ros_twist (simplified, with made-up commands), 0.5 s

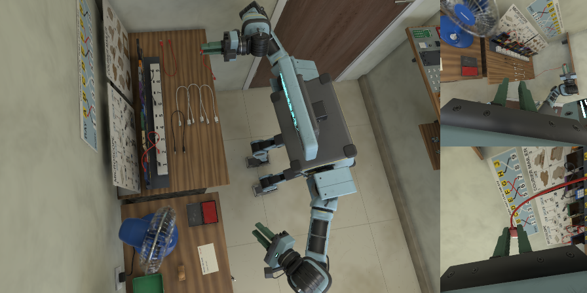R 473 -325 474, 99 -9 -7, -6 13 -99, 16. L 430 344 430, 39 -75 -53, -35 -66 67, 22. Base. Camera 669 304 1436, -17 -25 -95, -97 22 11

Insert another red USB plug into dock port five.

right_twist: {linear: {x: 0.066, y: 0.266, z: -0.035}, angular: {x: 0.15, y: -0.34, z: 0.40}}
right_gripper: {position: 0.000}
left_twist: {linear: {x: 0.000, y: 0.000, z: 0.000}, angular: {x: 0.00, y: 0.00, z: 0.00}}
left_gripper: {position: 0.022}
cmd_vel: {linear: {x: 0.000, y: 0.000}, angular: {z: 0.000}}
